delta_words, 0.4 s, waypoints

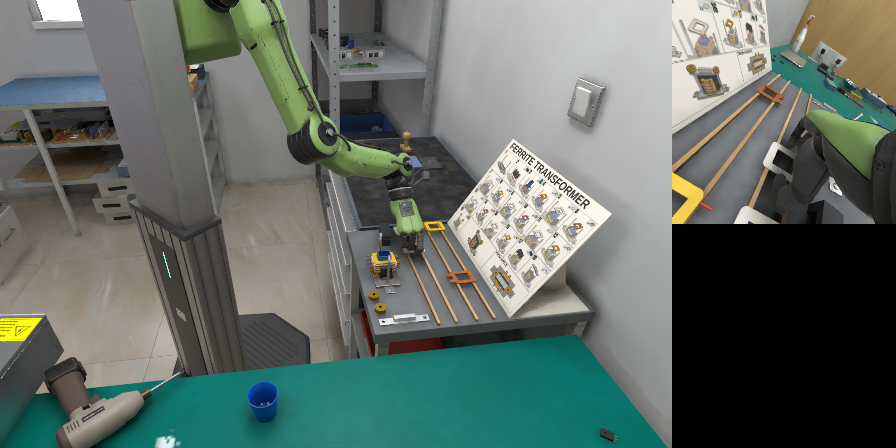R 200 663 903, 9 100 1, 14 0 -99, 28, tips 16 17 107, 16 76 108, 6 44 67, -10 39 61. Base. Camera 1519, 0 54 84, 100 1 0

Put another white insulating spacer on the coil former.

R up 5 away 1 open 4t500498501i499503500m500500506r500501504 B500500500
